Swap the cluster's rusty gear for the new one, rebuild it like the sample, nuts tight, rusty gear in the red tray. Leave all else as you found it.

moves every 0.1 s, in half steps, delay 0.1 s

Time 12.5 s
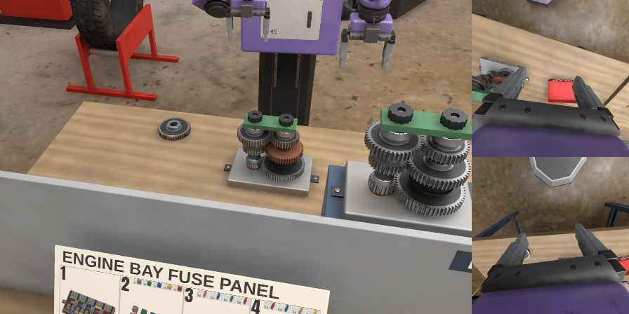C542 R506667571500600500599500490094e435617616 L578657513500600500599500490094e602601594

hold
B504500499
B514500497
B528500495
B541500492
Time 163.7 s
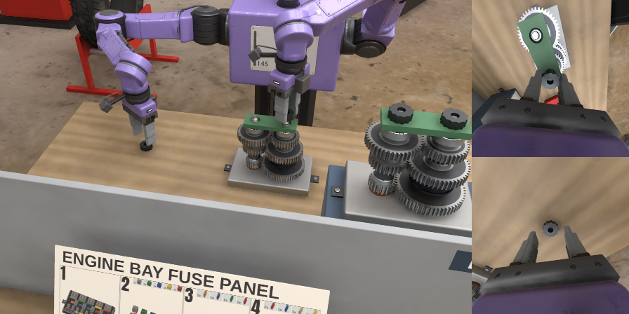C542 R432711508499600500431500573052e402663585 L527670478500600501565500576034e594606528

R500538500 L500512500
hold
R500510502500500500500
R500504500
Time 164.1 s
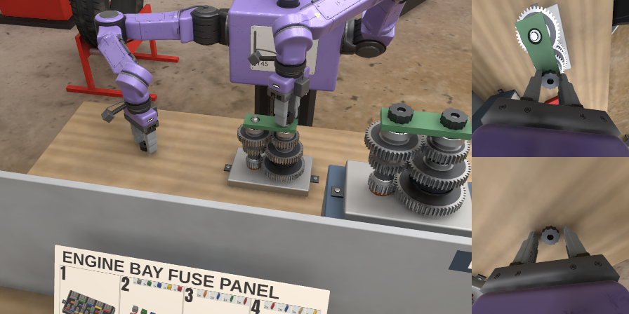C542 R432718508500600500431500573052e402664586 L527672478500600500565500576034e594606528

R500502500500500500460
R500500500500500500460
R500500500500500500460
hold
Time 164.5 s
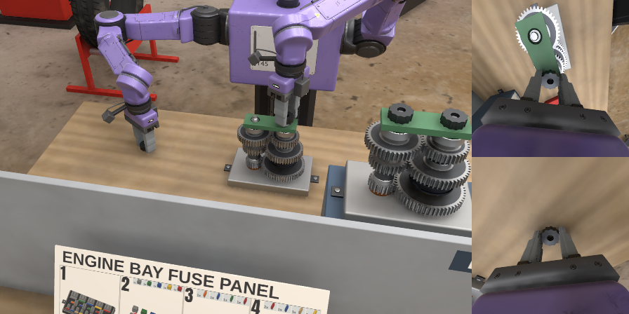C542 R432718508500600500431500573035e402665586 L527672478500600500565500576034e594606528

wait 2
L500502500500544500500
L500502500500588500500e525524469
L500502500500622500500
L500502500500636500500e535542450
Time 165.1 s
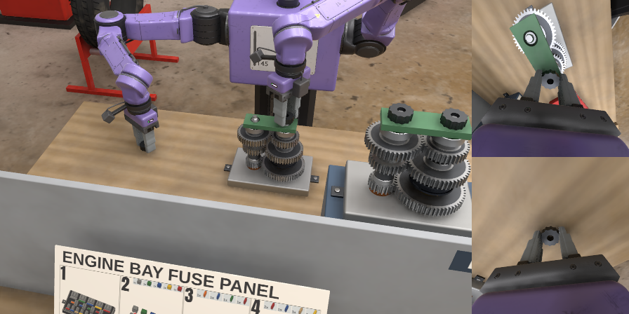C542 R432718508500600500431500573035e402665586 L527672478500600500578500563034e595607526

L500502498500642500500
L500502498500644500500
L500502498500644500500e528550454
L500502498500644500500
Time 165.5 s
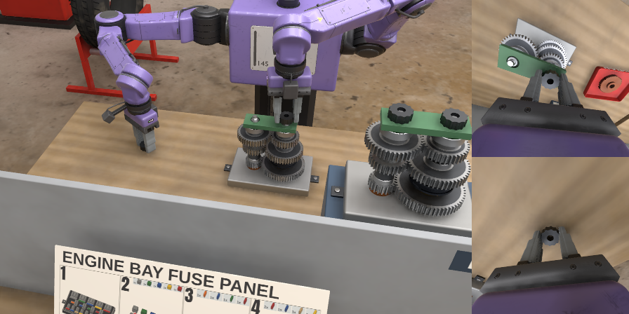C542 R432718508500600500431500573035e402665586 L527672478500600500600500492034e600613519

L500502498500644502500
L500502498500644502500e517554459
L500502498500644500500
L498502499500644500500e511558462
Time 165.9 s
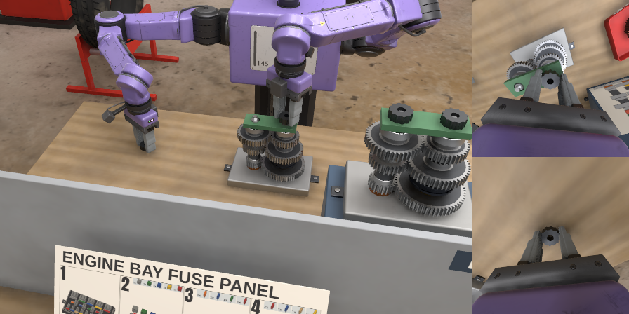C542 R432718508500600500431500573035e402665586 L527672478500600500565500424034e604621512

L498502499500644500500
L498502500502644500500e504560466
L498502500502644500500
L498502500502644500500e499560469
